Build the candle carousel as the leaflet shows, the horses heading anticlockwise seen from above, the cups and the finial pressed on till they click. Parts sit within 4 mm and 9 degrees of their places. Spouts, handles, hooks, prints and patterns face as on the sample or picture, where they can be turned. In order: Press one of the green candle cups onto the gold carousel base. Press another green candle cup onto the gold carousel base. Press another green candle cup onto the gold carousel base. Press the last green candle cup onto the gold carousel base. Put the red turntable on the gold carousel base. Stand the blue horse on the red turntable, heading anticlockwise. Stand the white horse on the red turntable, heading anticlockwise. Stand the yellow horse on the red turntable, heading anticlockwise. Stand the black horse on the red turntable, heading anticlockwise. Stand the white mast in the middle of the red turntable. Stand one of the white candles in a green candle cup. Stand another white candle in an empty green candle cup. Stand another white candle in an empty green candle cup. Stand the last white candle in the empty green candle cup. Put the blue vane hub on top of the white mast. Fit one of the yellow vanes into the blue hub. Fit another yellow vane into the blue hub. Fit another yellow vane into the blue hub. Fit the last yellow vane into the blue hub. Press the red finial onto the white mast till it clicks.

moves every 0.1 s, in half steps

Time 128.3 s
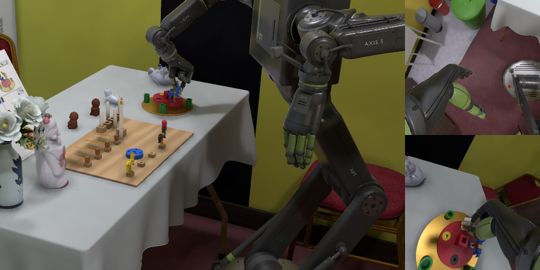C525 R489713808497600498588504547000t515535624i516556626m506545563r490543556l478542551e523621820 L563656582538583542555444562096t515512623i521394624m504394625r487393622l472396602e633589590

R498496499t500497500i500502500
R500492500t500496500i500504500
R500486500t500485500i499517499m500501503r500500503l500500502
R500474500t500483500i499518500m500500505r500498506l501498505
R499464497t500490500i499512500m500497506r500499503l500499503
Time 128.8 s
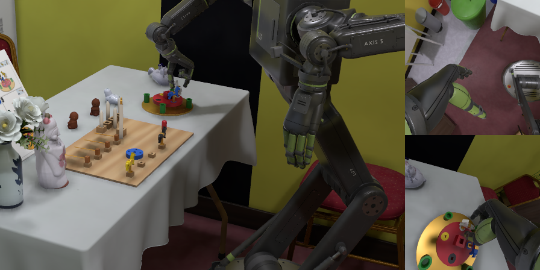C525 R489709808497600498588504547025t515519624i515573626m506545567r490542561l479541555e524619821 L563656582538583542555444562096t515512623i521394624m504394625r487393622l472396602e633589590

R494464485m500498507r500497504l501497504
R490470467r500498504
R484472448m500501504r500499505l500499503
R477468431500502500500r500500502
R473468413500506500500r500500501
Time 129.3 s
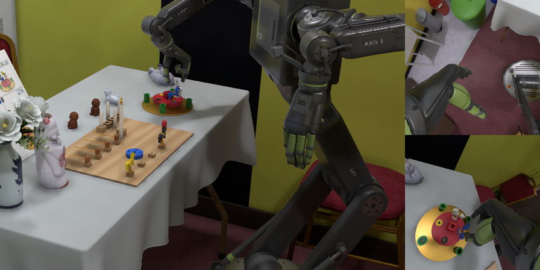C525 R485700796497600498589504546026t515518624i515575626m507544574r490540565l478539559e522620820 L563656582538583541555444562096t515512623i521394624m504394625r487393622l472396602e633589590

R472468402500512500500l500500501
R472470395501516498500
R474474396501522498500
R475478392501526498500e439534456
R478482391498526499500e435514455
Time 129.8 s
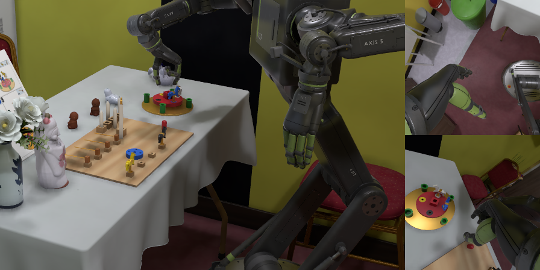C525 R479693767498600499596503529026t515518624i515575626m507544574r490540566l478539559e508632811 L563656582538583542555444562096t515512623i521394624m504394625r487393622l472396602e633589590

R480490392498526499500e434502452
R484498391501528498500e437502449
R489504391500528500500e443512443
R491510391498528499500
R492516392498526499500
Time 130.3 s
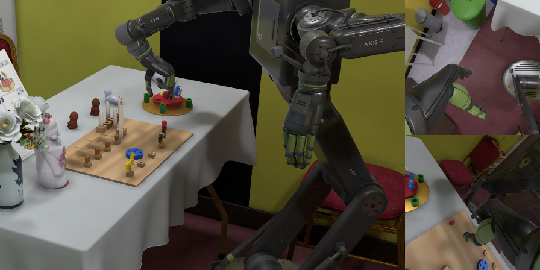C525 R476693741498600500600502507026t515518624i515575626m507544574r490540566l478539559e492635796 L563656582538583542555444562096t515512623i521394624m504394625r487393622l472396602e633589590

R494520392498526499500
R492518394498526499500
R487516394500528500500
R484512393500528500500
R480508392498526499500
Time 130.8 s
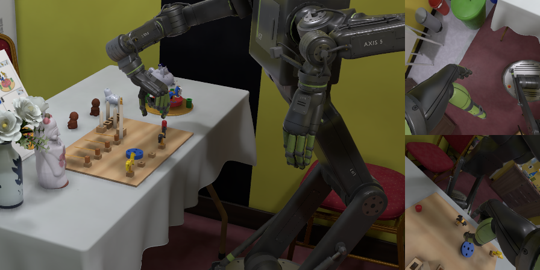C525 R473698708500600500598500479026t515518624i515575626m507544574r490540566l478539559e483643776 L563657582538583542555444562096t515512623i521394624m504394625r487393622l472396602e633589590

R475504394498524499500
R474502396497522501500
R472500395497518501500
R472500397497514501500
R470502401
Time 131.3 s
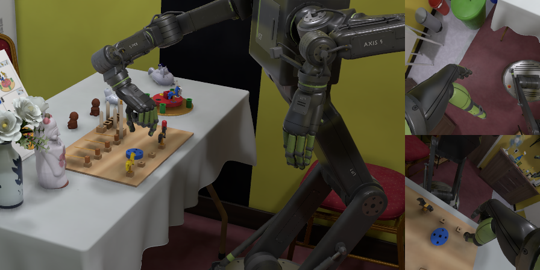C525 R466699679501600500593499463026t515518624i515575626m507544574r490540566l478539559e478645751 L563657582538583542555444562096t515512623i521394624m504394625r487393622l472396602e633589590

R471504410499502502500
R475508424
R481512443
R489514465
R495514484
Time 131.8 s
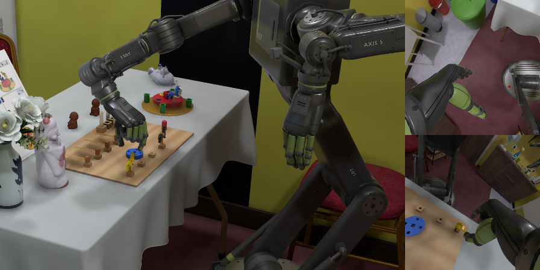C525 R460703662500600500593500463026t515518624i515575626m507544574r490540566l478539559e478642728 L563657582538583542555444562096t515512623i521394624m504394625r487393622l472396602e633589590

R499508496
hold
hold
hold
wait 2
R502498505
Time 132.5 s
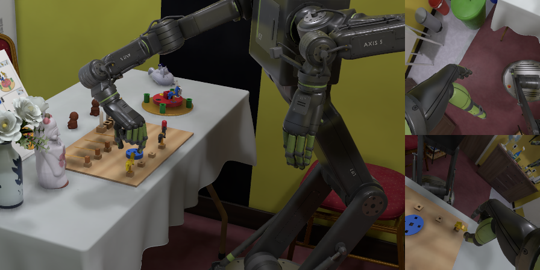C525 R460703662500600500593500463026t515518624i515575626m507544574r490540566l478539559e479643726 L563657582538583542555444562096t515512623i521394624m504394625r487393622l472396602e633589590

hold
hold
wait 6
R501506503t500505500i500494500
R501516503
R501528503t500505500i500493500
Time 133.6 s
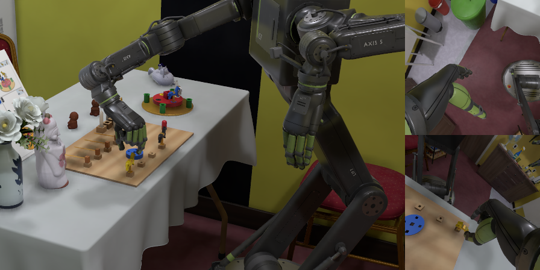C525 R460705662500600500593500463022t515521624i515572626m507544574r490540566l478539559e479643726 L563657582538583542555444562096t515512623i521394624m504394625r487393622l472396602e633589590

R501534503498500499500t500504500i500493500
R501534503t500504500i500493500
R501528503t500504500i500493500
R501516503t500504500i501493500
R501506503t500505500i501493500
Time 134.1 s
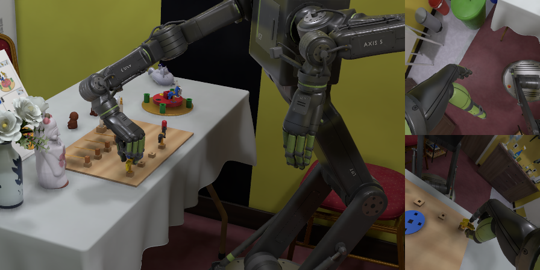C525 R460713662501600499593499463009t515528624i515560626m507544574r490540566l478539559e481646723 L563657582538583542555444562096t515512623i521394624m504394625r487393622l472396602e633589590

Rt500505500i501493500
Rt500505500i501493499
Rt500503500i501496499
Rt500505499i501493498
Rt501510497i502489496m500500497r500501498l501501498
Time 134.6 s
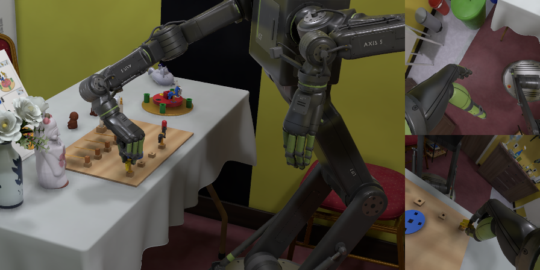C525 R460713662500600499593499463003t515531625i517555626m507544574r490540566l478539559e481646723 L563657582538583542555444562096t515512623i521394624m504394625r487393622l472396602e633589590

Rt501514496i502486495r500500497
Rt501513496m500500497r500500497l501501497
Rm500500497r500500497
Ri502486495m500500497r500500497l500500498
Rt502513496i503485494m500500497r500500497l500500498
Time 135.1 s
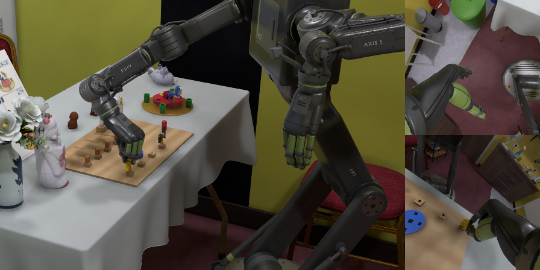C525 R460713662500600499593499463002t515532624i516554626m507544569r490540561l479540556e482646723 L563657582538583542555444562096t515512623i521394624m504394625r487393622l472396602e633589590

R501494503m500500497r500500497l500500498
R501488503m500500497l500501498
R501482503t501514495m500500497r500501498l500501498
R502476501
R502470501m500501498r499501498l500501498
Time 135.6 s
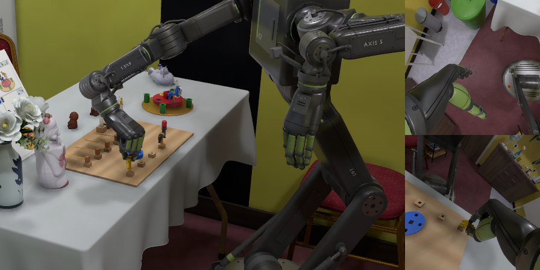C525 R460711662500600499593499463002t515532624i518553626m507544564r491541558l479541553e481645725 L563657582538583542555444562096t515512623i521394624m504394625r487393622l472396602e633589590

R502464501
R501458504t504513496r499501499
R502456511500498500500
R506456525
R512460546500494500500m500500499r500502499
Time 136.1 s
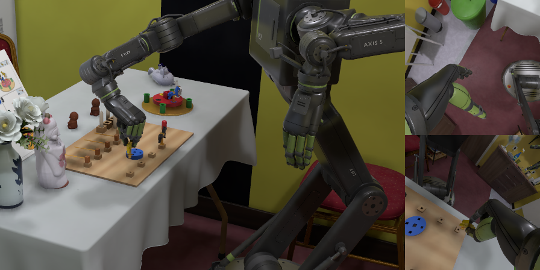C525 R461701664500600499593500464002t515532624i518553626m507545563r490542556l478542551e478642731 L563657582538583542555444562096t515512623i521394624m504394625r487393622l472396602e633589590

R514466566500488500500
R518472584500478500500
R520476591500470500500
R519482587500466500500
R519488576502464501500
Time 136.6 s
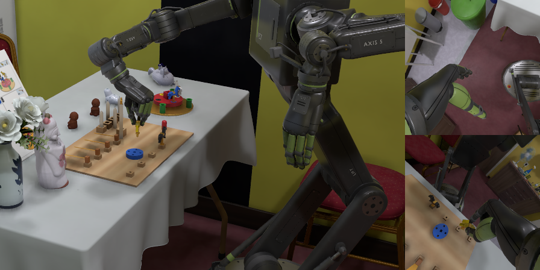C525 R465693685499600498599501484002t516532624i518553626m507545562r490543556l478542551e476641751 L563656582538583542555444562096t515512623i521394624m504394625r487393622l472396602e633589590

R517490569502464501500
R513490568500464500500e496474543
R513492568500464500500e492456544
R514492566500464500500e494454542
R515492566500464500500t504514496e497458539
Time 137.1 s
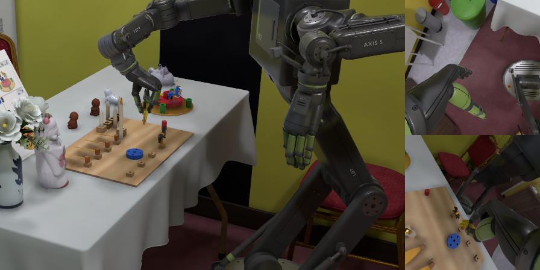C525 R468691704498600498598502518002t516532624i518553626m507545562r490543556l478542551e475633763 L563657582538583542555444562096t515512623i521394624m504394625r487393622l472396602e633589590

R514492566500462500500e501460540
R514492566499464502500e504462539
R514492566499464502500e505460540
R513492568500464500500e508464539
R513492568500464500500e513472542
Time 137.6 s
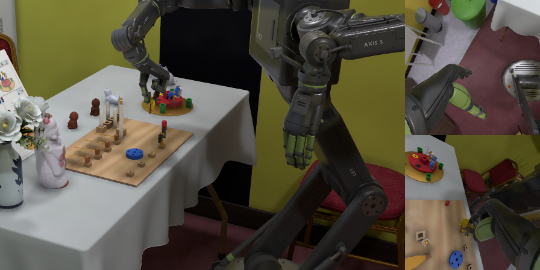C525 R472690721498600497586504551002t517532624i518553626m507545562r490543556l478542551e476623774 L563657582538583542555444562096t515512623i521394624m504394625r487393622l472396602e633589590

R511492567499464502500e517476544
R511492567499464502500e517470542
R511492567500464500500e519472542
R511494567500464500500e524478546
R509494566500464500500
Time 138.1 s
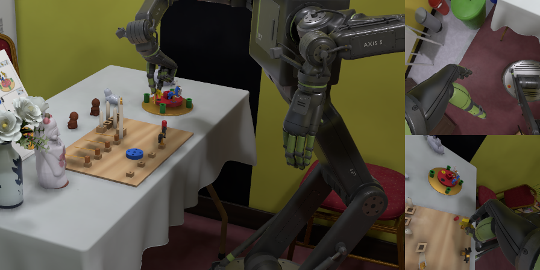C525 R475688739498600495564505577002t517532624i518553626m507545562r490543556l478542551e481616787 L563657582538583542555444562096t515512623i521394624m504394625r487393622l472396602e633589590

R507494566498464499500
R507498568498462499500
R506498570499464502500
R507498568499464502500
R505500567500464500500
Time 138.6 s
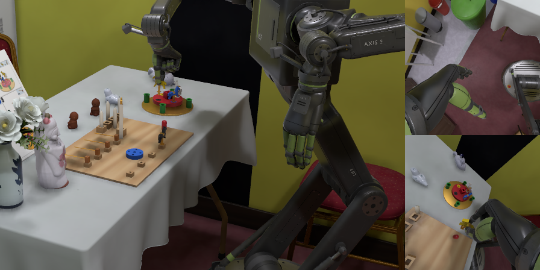C525 R476687757500600492534507594002t517532624i518553626m507545562r490543556l478542551e493613802 L563656582538583542555444562096t515512623i521394624m504394625r487393622l472396602e633589590

R503502566500464500500
R501502566500464500500
R501504566498464499500
R498506567498464499500
R498508567500462500500
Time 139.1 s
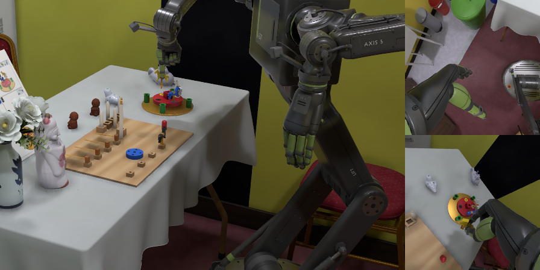C525 R476688775503600491501509600002t517532624i518553626m507545562r490543556l478542551e510613815 L563656582538583542555444562096t515512623i521394624m504394625r487393622l472396602e633589590

R498508567500462500500
R496510566498464499500
R496512568498464499500
R495518572500464500500
R493522578500466500500
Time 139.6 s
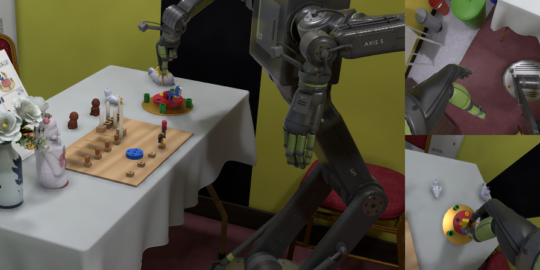C525 R475692794506599491467510594002t517532624i518553626m507545562r490543556l478542551e532614823 L563656582538583542555444562096t515512623i521394624m504394625r487393622l472396602e633589590

R493532584498470499500
R493540582500474500500
R493544565500482500500
R493544544500490500500
R497534522
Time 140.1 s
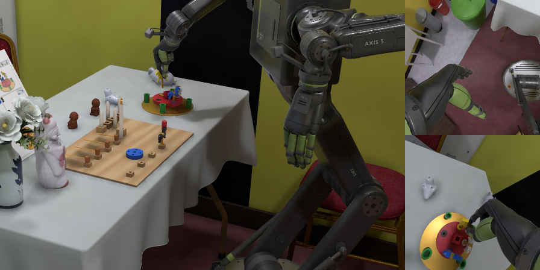C525 R473703812508599492449511585002t517532624i518553626m507545562r490543556l478542551e541613825 L563656582538583542555444562096t515512623i521394624m504394625r487393622l472396602e633589590

R497524508
R497512501
hold
hold
hold
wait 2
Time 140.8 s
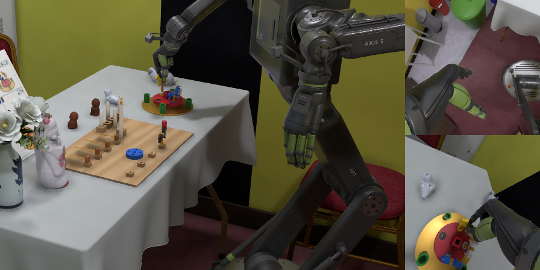C525 R473706814508599492449511585002t517532624i518553626m507545562r490543556l478542551e540613825 L563656582538583542555444562096t515512623i521394624m504394625r487393622l472396602e633589590

R497500497
R495500496
hold
hold
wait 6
R503500499503496503500e509504499
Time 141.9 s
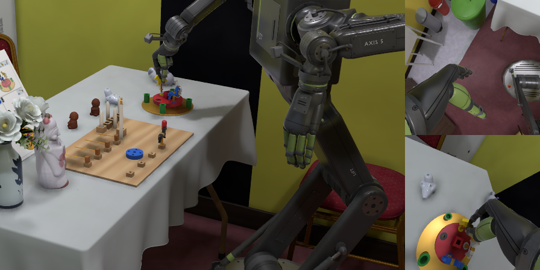C525 R473706813508599492449511585002t517532624i518553626m507545562r490543556l478542551e539613824 L563656582538583542555444562096t515512623i521394624m504394625r487393622l472396602e633589590

R504500499506494506500e513504500
R504500499508494507500
R504500499507494504500
hold
R499500497502498501500
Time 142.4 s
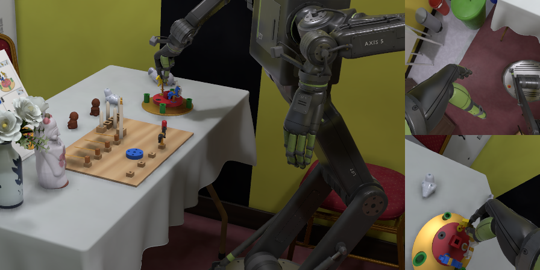C525 R474707813504600497444504583002t517532624i518553626m507545562r490543556l478542551e541613825 L563656582538583542555444562096t515512623i521394624m504394625r487393622l472396602e633589590

hold
hold
hold
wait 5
R500502500
R499504502500502500500
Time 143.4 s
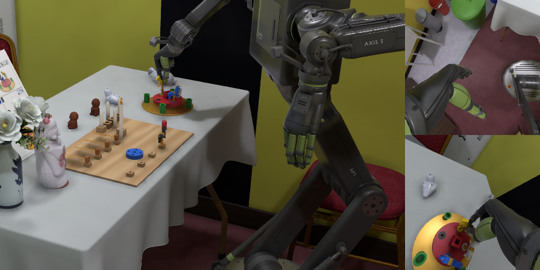C525 R474707813504600498444504583002t517532624i518553626m507545562r490543556l478542551e540613825 L563656582538583542555444562096t515512623i521394624m504394625r487393622l472396602e633589590

R499506502
R500508500
R501510498t501514496i500487495
R499510497
hold
